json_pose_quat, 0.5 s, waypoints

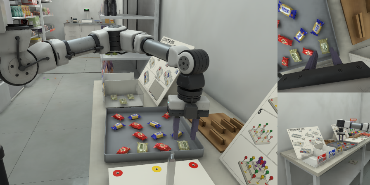R 664 -264 902, -1 1 -100, 90 -45 -1, 41. Base. Camera 274 -707 1247, 44 83 -35, 89 -46 2
{"arm": {"position": [0.664, -0.264, 0.902], "rotation": [0.006, -0.850, -0.527, 0.002], "gripper": 0.041}, "base": [0.000, 0.000, 0.000]}

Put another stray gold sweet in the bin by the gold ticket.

{"arm": {"position": [0.666, -0.264, 0.869], "rotation": [0.002, -0.859, -0.513, -0.003], "gripper": 0.046}}
